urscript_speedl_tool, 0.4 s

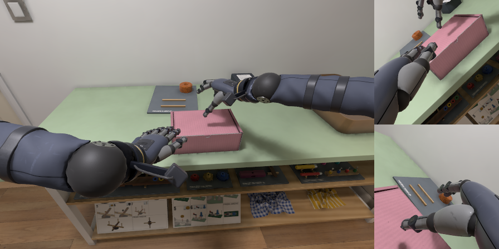R 81 321 551, -27 90 36, -50 -45 74, 78, tips 55 21 123, 24 111 122, 6 116 123, -12 48 96, -28 51 93. L -54 354 302, 14 96 23, -22 26 -94, 30, tips 55 -104 74, 27 -143 97, 4 -153 102, -18 -145 97, -40 -123 85. Base. Head -3 36. Camera 1268, 0 59 80, 100 0 0

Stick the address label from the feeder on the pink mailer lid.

speedl(in_tool([0.000, 0.000, 0.000, 0.00, 0.00, 0.00]), a=5) # right
rq_move(0) # right
set_thumb([-0.017, -0.009, -0.003]) # right
set_index([-0.001, -0.004, 0.002]) # right
set_middle([0.000, -0.002, 0.001]) # right
set_ring([0.000, 0.002, -0.012]) # right
set_little([0.002, 0.001, -0.018]) # right
speedl(in_tool([0.000, 0.000, 0.000, 0.00, 0.00, 0.00]), a=5) # left
rq_move(176) # left
set_thumb([0.000, 0.000, 0.000]) # left
set_index([0.000, 0.000, 0.000]) # left
set_middle([0.000, 0.000, 0.000]) # left
set_ring([0.000, 0.000, 0.000]) # left
set_little([0.000, 0.000, 0.000]) # left
set_base([0.000, 0.000, 0.000])
set_head([0.00, 0.00])
